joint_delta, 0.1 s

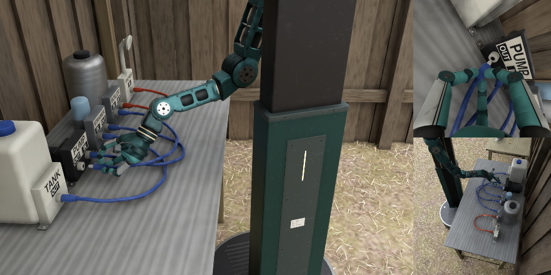R joints -99 14 67 24 -40 58, 20 548 48, 28 78 -56, 91 -3 42, 15, tips 0 -17 151, 12 7 150, -15 9 152. Torso joints 789. Base. Camera -1008 478 686, 85 -20 -49, -25 -97 -3

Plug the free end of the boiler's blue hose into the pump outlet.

R500503494499504502486t500505498i500499500m506493497 B500500500
